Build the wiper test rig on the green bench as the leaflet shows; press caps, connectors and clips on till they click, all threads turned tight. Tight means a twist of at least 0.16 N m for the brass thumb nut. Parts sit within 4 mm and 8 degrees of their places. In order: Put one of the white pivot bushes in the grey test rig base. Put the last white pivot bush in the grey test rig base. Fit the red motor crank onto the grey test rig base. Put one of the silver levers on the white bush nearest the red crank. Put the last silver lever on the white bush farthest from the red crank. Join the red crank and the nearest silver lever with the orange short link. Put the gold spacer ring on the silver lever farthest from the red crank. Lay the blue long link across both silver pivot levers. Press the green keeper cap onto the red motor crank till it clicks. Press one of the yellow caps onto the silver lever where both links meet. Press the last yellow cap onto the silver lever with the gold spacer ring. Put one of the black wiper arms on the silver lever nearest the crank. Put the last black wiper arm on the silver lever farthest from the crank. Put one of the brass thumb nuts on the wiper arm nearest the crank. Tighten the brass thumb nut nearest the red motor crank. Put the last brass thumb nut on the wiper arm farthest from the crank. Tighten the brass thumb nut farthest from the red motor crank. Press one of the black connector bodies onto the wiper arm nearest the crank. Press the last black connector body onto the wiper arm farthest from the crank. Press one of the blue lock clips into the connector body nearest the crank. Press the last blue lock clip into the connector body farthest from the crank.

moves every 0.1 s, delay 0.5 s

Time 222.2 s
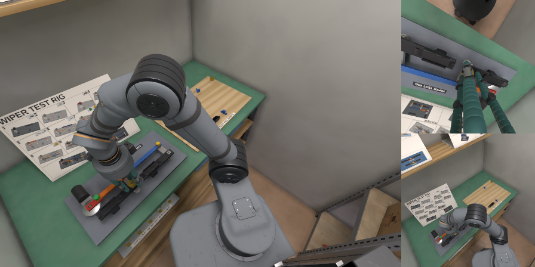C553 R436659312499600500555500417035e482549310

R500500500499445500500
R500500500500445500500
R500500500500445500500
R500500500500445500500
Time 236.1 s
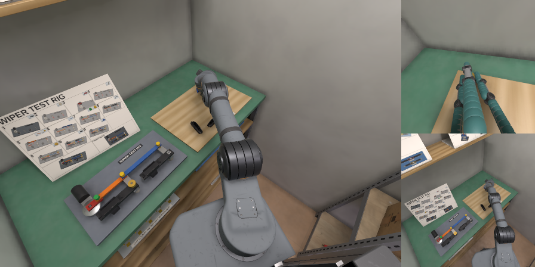C553 R520671497521547586590456503031e514611381

R495481485499503501500
R490480473499505501500
R486484460498506501500
R484490452497507501500
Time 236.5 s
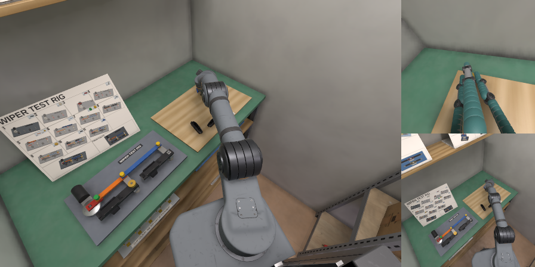C553 R520670497521547586590456503031e514610380

R483493449497508501500
R483494449497509501500
R484495450498509500500
R484495450498509500500
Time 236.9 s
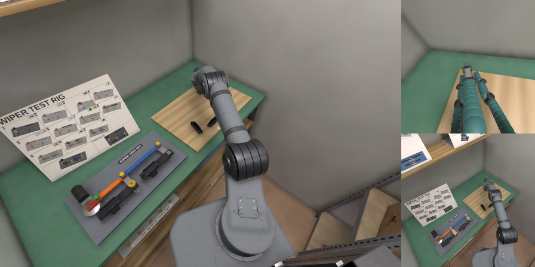C553 R516662486524548584590457498031e512594377

R483495449498509500500e472478479
R482494448498509500500
R481494448498509500500
R482494448499509500500
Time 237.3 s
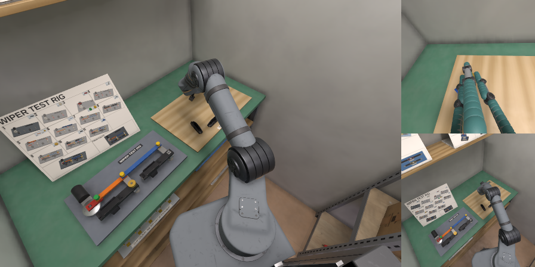C553 R509659464532551580591459490031e504581367

R482494449499509500500
R482494449499509500500
R481494447499509499500
R481494447500509499500
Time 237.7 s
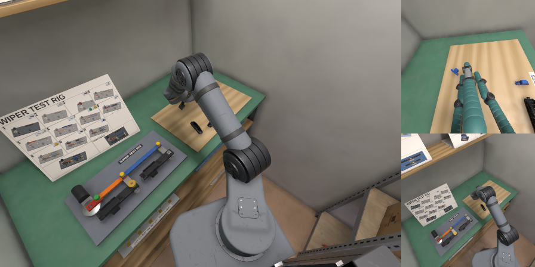C553 R502657445540553575589459481031e496574360

R481493447500509499500
R482494448500508499500
R482494448500508499500
R481494447501509499500
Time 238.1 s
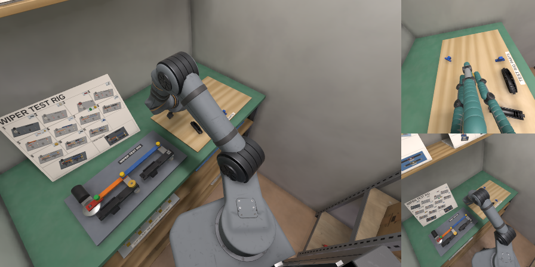C553 R494654423548554569587460471031e486568349

R481494447501509499500
R481493448501508499500
R481493447501508499500
R482493447501508498500
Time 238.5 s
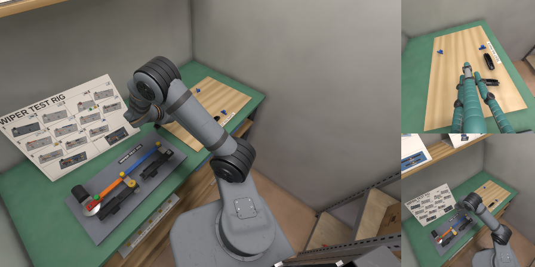C553 R486651400556553564583459461031e475565337

R482494448501508498500
R482495451501508498500
R485500459501507499500
R490505469501505499500
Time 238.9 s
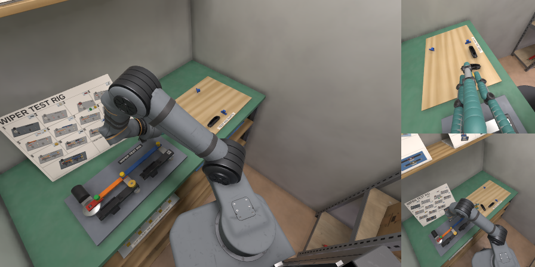C553 R478648377563551558577459451031e465563325

R495509482
R498511493
R499508499
hold
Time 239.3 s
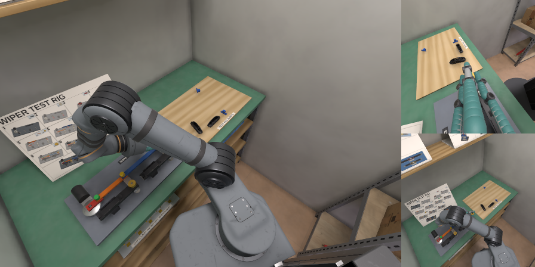C553 R469646354571549551570459442031e454565311

hold
hold
hold
hold
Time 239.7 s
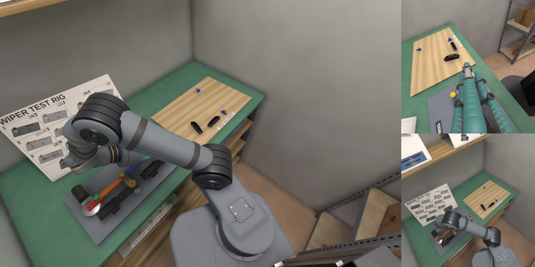C553 R468650349573548550568459440031e450568308

hold
R499504498
R499508496
R499510497
R499509499
hold
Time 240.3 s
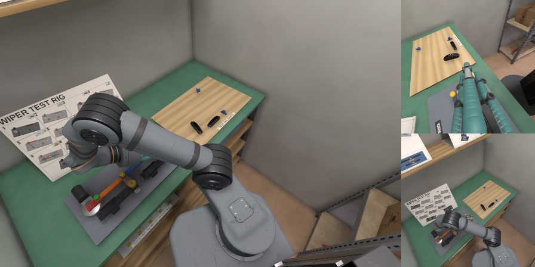C553 R468650349572548550569459440031e450568309

hold
R500502501
R500500501
R500503501
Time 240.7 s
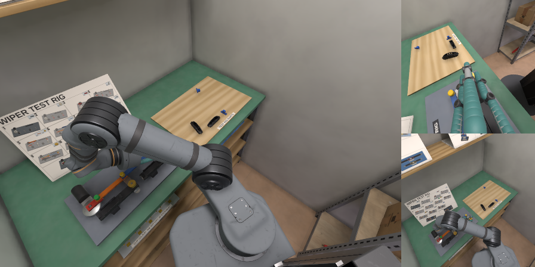C553 R468653349573547550568459440031e449571308

R500506501
R500507501500500500500
hold
hold
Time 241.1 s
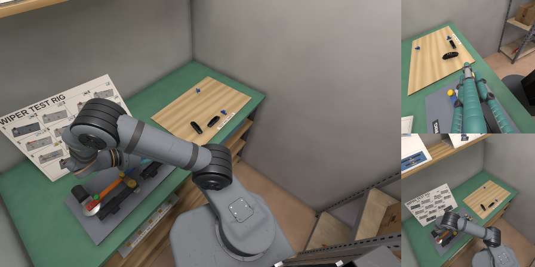C553 R467653348573548550568459440031e449570308

R500504501
R499502501
hold
hold
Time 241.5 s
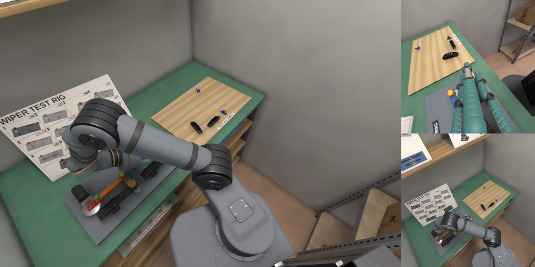C553 R467653349573547550568459439031e448571308

R499502500
hold
R500502500
R501502500
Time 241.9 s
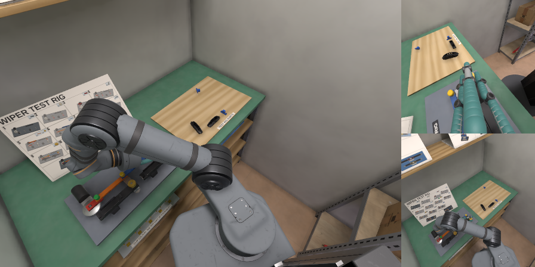C553 R468653348573547550568459439031e448571308

R501502501
hold
R500502502
R500502503
R499502503
R498502502
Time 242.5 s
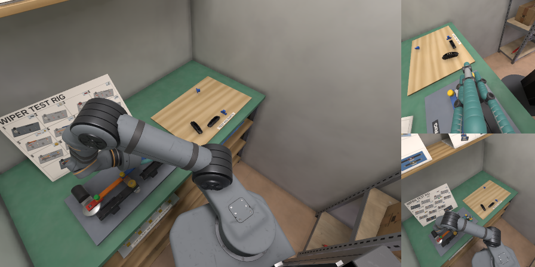C553 R468653349572547550569459440031e449571308

R497502501
R497502500
R498502499
R499502498
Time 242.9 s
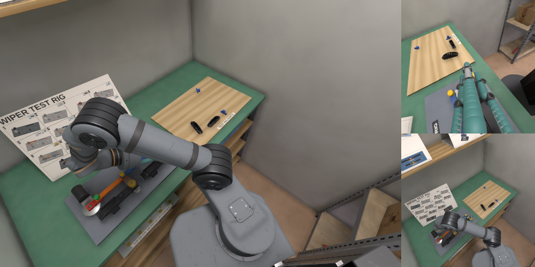C553 R468653349573548549568459440031e448571309

R500502498
R502502499
R502502501
R502502502
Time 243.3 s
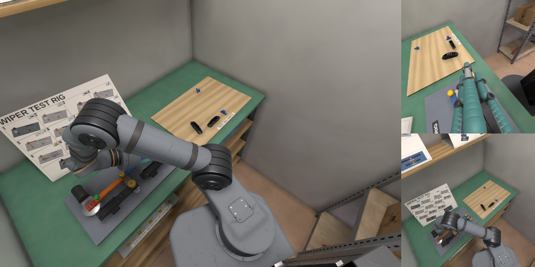C553 R467653349573547550568459439031e448571308

R500502503
R499502504
R498502503
R496502502
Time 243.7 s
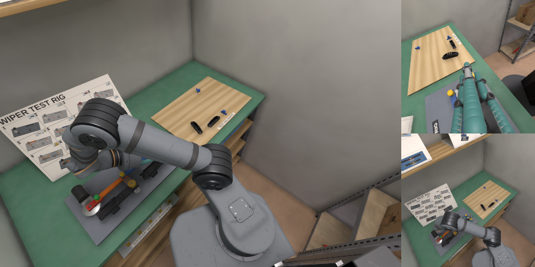C553 R468653348572547550569459440031e449571308

R496501500
R497501498500500501500
R500501497
R501500497
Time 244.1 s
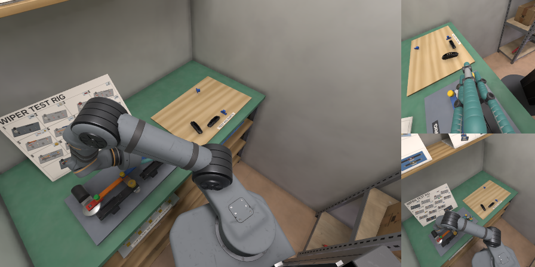C553 R468653349573547549568459440031e449571309

R501500499
R501500500
R501502500
R501503500
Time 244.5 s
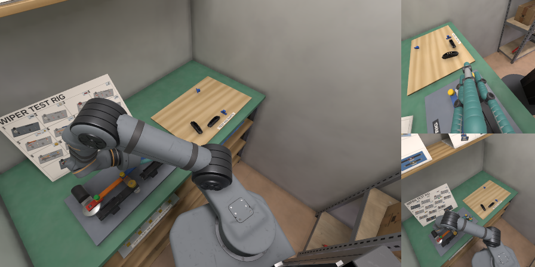C553 R467653348573548550568459439031e448571308

R501503500
R501501500
hold
hold
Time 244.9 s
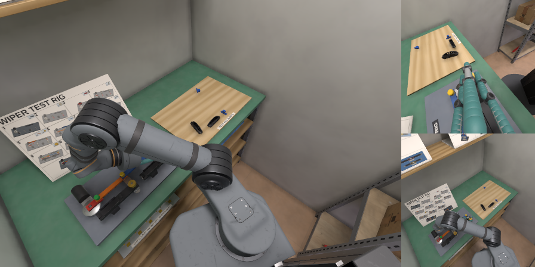C553 R467654349572548549568459439031e448571308

R500504500
R500507500
R500506500
R501502499500500500511
R501502499
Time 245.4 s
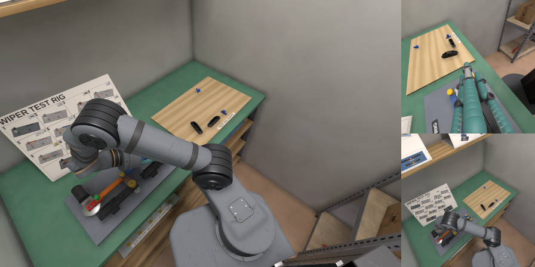C553 R467654349572548549568459440031e448572308

hold
hold
hold
hold
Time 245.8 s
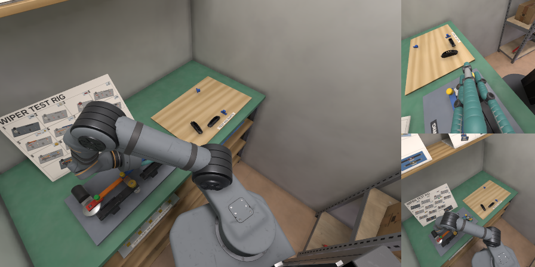C553 R467656349573547550568459439031e447573308

R500493500
R500485500498499499500
R500482500492495497500
R499482500484490495500
R499488500474484492500
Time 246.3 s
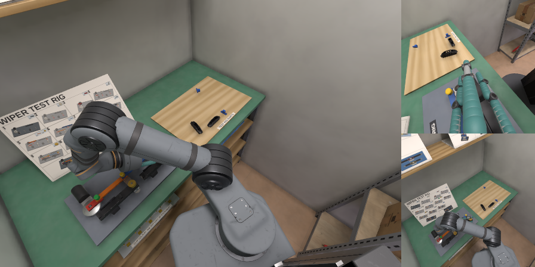C553 R467657348573548549568459439042e447573308

R499494500467479490500
R500496499465476490500
R500497499465474490500
R499497499466472491500
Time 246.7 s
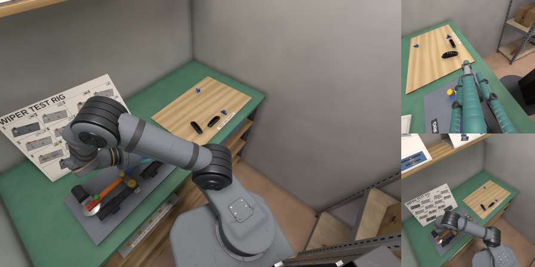C553 R467651348572549549569455444042e450569308

R499497500467470492500
R500497500469469493500
R500498500470468494500
R499499500471466495500
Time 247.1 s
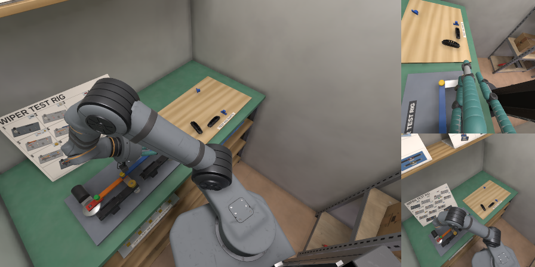C553 R467647348563564544571429501042e461557310

R499499500473465495497
R499500500474463496500
R500501500475463497500
R500501500477462498500
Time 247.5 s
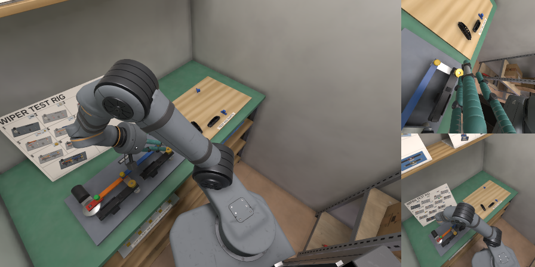C553 R467646348552577536547438563042e472549312

R501502500478460499500
R501503500480460501500
R500503501481460502500
R500503501482458503500
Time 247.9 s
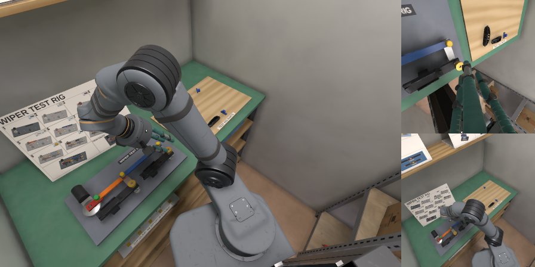C553 R466646348539588528499470595039e483545314

R500504501484458504500
R501504501486458505500
R501504500488457506500
R500504500490458507500
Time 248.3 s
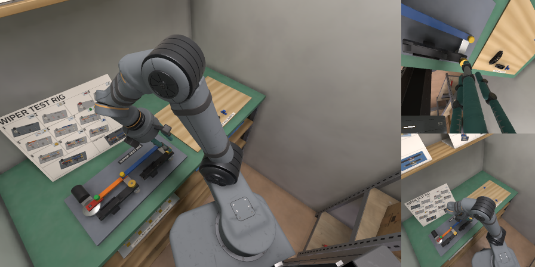C553 R467647348525595519443499582039e493543317

R500504500491462507500
R501507501495476505500
R501508501498490503500
R501506500
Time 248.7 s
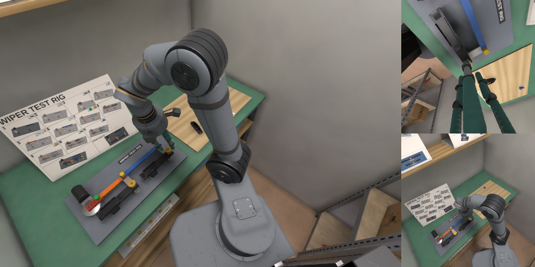C553 R467648348510599508405507531039e503542320

hold
R500500500
hold
hold
